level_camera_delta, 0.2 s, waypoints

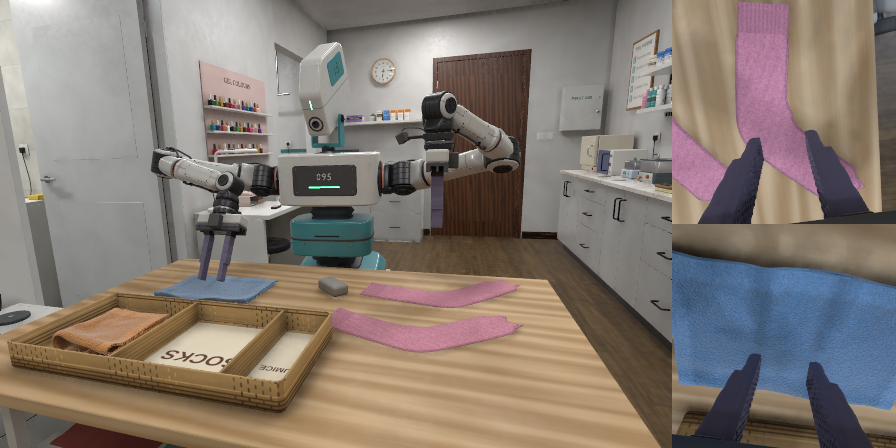R -334 316 974, -14 87 -47, 96 0 -28, 45. L 233 174 906, 0 100 1, 28 -1 96, 42. Base. Camera 1137, -1 19 98, 100 3 0

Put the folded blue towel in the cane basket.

R500515500499500500500 L500499501 B500500501
